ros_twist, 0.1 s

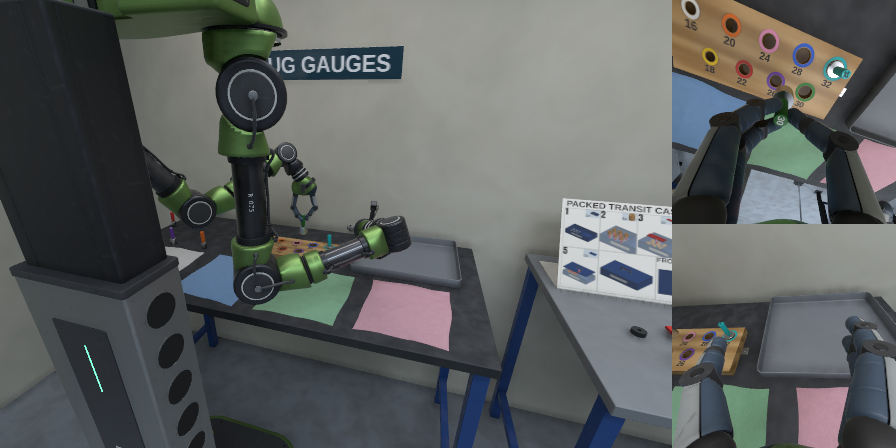R 457 -400 180, 93 7 -37, 8 -100 0, 126, tips 0 -75 146, 12 74 147, -12 74 147. L 543 -128 163, -1 4 -100, 25 -97 -5, 3, tips 0 11 145, 12 -11 146, -12 -7 146. Base. Camera -465 -545 577, 89 26 -38, 28 -96 1

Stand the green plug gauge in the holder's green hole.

right_twist: {linear: {x: 0.000, y: -0.004, z: -0.002}, angular: {x: 0.00, y: 0.00, z: 0.00}}
right_gripper: {position: 0.126}
right_thumb: {thumb_x: 0.000, thumb_y: 0.000, thumb_z: 0.000}
right_index: {index_x: 0.000, index_y: 0.000, index_z: 0.000}
right_middle: {middle_x: 0.000, middle_y: 0.000, middle_z: 0.000}
left_twist: {linear: {x: -0.018, y: -0.132, z: -0.077}, angular: {x: -0.02, y: 0.06, z: -0.18}}
left_gripper: {position: 0.000}
left_thumb: {thumb_x: 0.000, thumb_y: 0.000, thumb_z: 0.000}
left_index: {index_x: 0.000, index_y: 0.000, index_z: 0.000}
left_middle: {middle_x: 0.000, middle_y: 0.000, middle_z: 0.000}
cmd_vel: {linear: {x: 0.000, y: 0.000}, angular: {z: 0.00}}
